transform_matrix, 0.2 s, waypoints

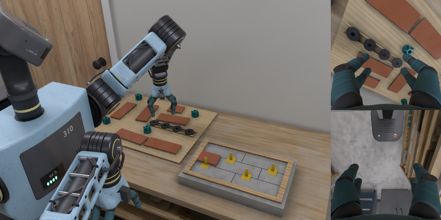R 284 -20 212, 0 0 -100, 0 100 0, 112, tips 19 -66 131, 19 66 131, -19 66 131, -19 -66 131. L 51 616 105, 1 -1 -100, -83 -56 -1, 70, tips 19 43 131, 19 -43 131, -19 -43 131, -19 43 131. Base. Camera 676 -406 832, -44 73 -52, 88 47 -7
right matrix: -1.000 -0.001 -0.003 0.284 -0.001 1.000 0.000 -0.020 0.003 0.000 -1.000 0.212; gripper: 0.112; thumb: 0.019 -0.066 0.131; index: 0.019 0.066 0.131; middle: -0.019 0.066 0.131; ring: -0.019 -0.066 0.131
left matrix: 0.557 -0.830 0.011 0.051 -0.830 -0.557 -0.007 0.616 0.012 -0.006 -1.000 0.105; gripper: 0.070; thumb: 0.019 0.043 0.131; index: 0.019 -0.043 0.131; middle: -0.019 -0.043 0.131; ring: -0.019 0.043 0.131
base: 0.000 0.000 0.000

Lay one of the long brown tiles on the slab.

right matrix: -1.000 -0.001 -0.002 0.284 0.000 1.000 -0.002 -0.020 0.002 -0.002 -1.000 0.212
left matrix: 0.373 -0.928 -0.002 -0.007 -0.928 -0.373 0.004 0.650 -0.005 0.001 -1.000 0.106
